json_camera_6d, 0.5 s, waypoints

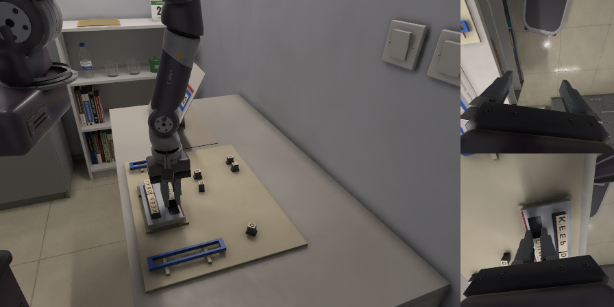R -147 115 798, -2 86 51, -94 16 -31, 17. L -561 -149 916, -2 86 51, -100 3 -8, 94. Base. Camera 1381, 2 -86 -51
{"right": {"position": [-0.147, 0.115, 0.798], "rotation": [0.349, 0.481, -0.804, -0.937, 0.161, -0.310], "gripper": 0.017}, "left": {"position": [-0.561, -0.149, 0.916], "rotation": [0.086, 0.510, -0.856, -0.996, 0.027, -0.084], "gripper": 0.094}, "base": [0.000, 0.000, 0.000]}

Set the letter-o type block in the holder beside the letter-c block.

{"right": {"position": [-0.148, 0.115, 0.799], "rotation": [0.347, 0.484, -0.804, -0.937, 0.157, -0.310], "gripper": 0.028}, "left": {"position": [-0.561, -0.149, 0.917], "rotation": [0.086, 0.509, -0.856, -0.996, 0.028, -0.083], "gripper": 0.094}, "base": [0.000, 0.000, 0.001]}
